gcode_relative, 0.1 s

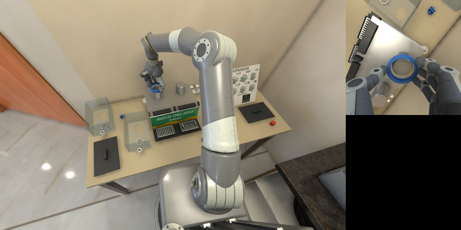R 702 157 271, 1 2 -100, 80 60 2, 78, tips 0 -54 176, 30 38 178, 0 48 178, -30 38 178. Base. Camera 11 146 920, 56 -8 -82, -15 -99 0

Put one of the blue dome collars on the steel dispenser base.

G91 G1 X0.0 Y0.1 Z-6.2 A0.0 B0.0 C0.0 S63.5
